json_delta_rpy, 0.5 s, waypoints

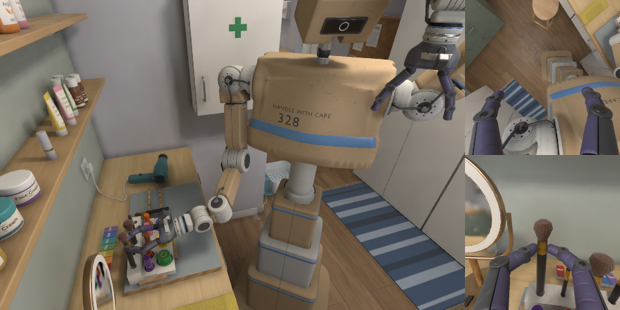R 499 -442 971, 69 -72 -6, -72 -70 0, 12, tips 0 -15 145, 0 13 146. L 169 228 1387, 0 0 -100, 0 -100 0, 126, tips 0 75 146, 0 -74 147. Base. Camera 844 52 1620, -78 -32 -54, -38 93 -1

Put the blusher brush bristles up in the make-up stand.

{"right": {"position": {"x": -0.9, "y": -0.9, "z": -28.0}, "grip": 0.00, "thumb": {"thumb_x": 0.0, "thumb_y": 12.1, "thumb_z": -5.2}, "index": {"index_x": 0.0, "index_y": -18.2, "index_z": -8.4}}}
